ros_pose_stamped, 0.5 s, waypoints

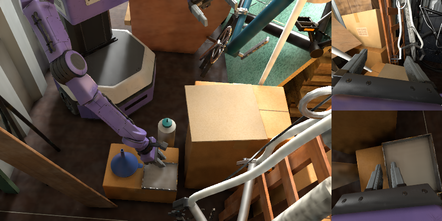R 596 -130 164, 36 35 -86, 70 -71 0, 24. L 547 127 743, 97 -24 -7, -25 -93 -28, 94. Camera 1017 -520 1289, -43 41 -80, 66 75 3
right_pose: {position: {x: 0.5961, y: -0.1305, z: 0.1636}, orientation: {x: -0.893, y: -0.367, z: -0.240, w: 0.100}}
right_gripper: {position: 0.0240}
left_pose: {position: {x: 0.5467, y: 0.1274, z: 0.7430}, orientation: {x: -0.706, y: 0.192, z: -0.682, w: 0.015}}
left_gripper: {position: 0.0940}

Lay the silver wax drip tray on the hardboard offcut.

right_pose: {position: {x: 0.5953, y: -0.1308, z: 0.1601}, orientation: {x: -0.893, y: -0.367, z: -0.240, w: 0.099}}
left_pose: {position: {x: 0.5467, y: 0.1274, z: 0.7429}, orientation: {x: -0.706, y: 0.192, z: -0.682, w: 0.015}}
